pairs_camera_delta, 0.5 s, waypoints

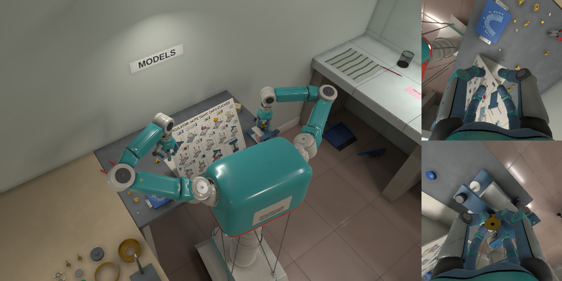R 284 -84 1848, -1 65 76, 52 65 -55, 22, tips 0 -16 123, 17 0 123, 0 19 123, -18 0 123. L -199 65 1567, -1 65 76, -94 25 -23, 34, tips 0 23 123, 24 0 123, 0 -24 123, -23 0 124. Base. Camera 1474, 2 -64 -77

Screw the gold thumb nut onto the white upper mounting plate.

R: position x=+0 y=+4 z=+5 rotation rx=+0.2 ry=+18.1 rz=+21.4 grip=-16 thumb thumb_x=+0 thumb_y=+25 thumb_z=-17 index index_x=-36 index_y=+1 index_z=-27 middle middle_x=+1 middle_y=-36 middle_z=-27 ring ring_x=+35 ring_y=+1 ring_z=-26 | L: position x=+0 y=-1 z=+0 rotation rx=+0.0 ry=+0.2 rz=+0.0 grip=-1 thumb thumb_x=+0 thumb_y=-1 thumb_z=+0 index index_x=+1 index_y=+0 index_z=-1 middle middle_x=+0 middle_y=+0 middle_z=+0 ring ring_x=+0 ring_y=+0 ring_z=+0 | base forward=+0 left=+0 turn_left=+0.0
